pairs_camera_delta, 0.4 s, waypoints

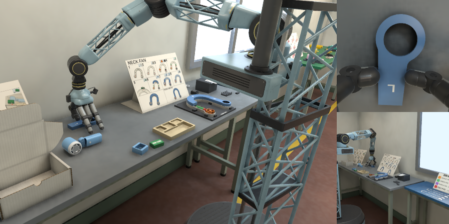R -421 49 1339, -7 91 40, 75 31 -58, 32, tips 0 -30 158, 30 119 162, 0 26 160, -30 119 162. Base. Camera 626, 7 -91 -40

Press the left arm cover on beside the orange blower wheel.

position x=+2 y=-6 z=-1 rotation rx=-0.1 ry=+0.1 rz=+0.3 grip=-15 thumb thumb_x=+0 thumb_y=+3 thumb_z=-1 index index_x=+0 index_y=-9 index_z=+6 middle middle_x=+0 middle_y=-3 middle_z=+0 ring ring_x=+0 ring_y=-10 ring_z=+7
